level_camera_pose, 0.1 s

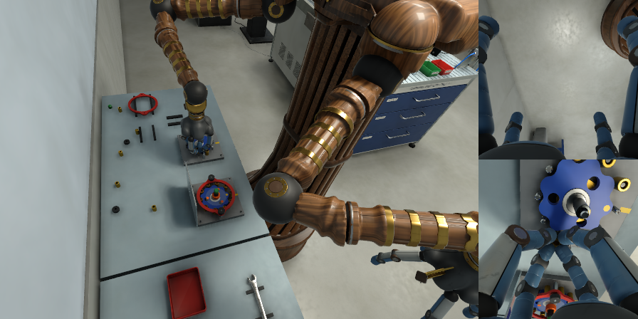R -99 848 759, 0 100 -1, 95 0 -30, 8, tips 0 -17 179, 13 0 178, -4 11 176, -15 -4 179. L 510 653 178, 0 100 0, -85 0 52, 195, tips 0 110 179, 110 0 179, 0 -110 179, -110 0 179. Base. Camera 1763, 7 77 64, 100 -9 0
R475712440500600499595500470008t500500500i500500500m500500500r500500500 L627663295500600500415500552195t500500500i500500500m500500500r500500500 B500500500

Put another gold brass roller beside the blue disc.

R476713439500600500597500474000t500514492i482501489m501484491r519503489
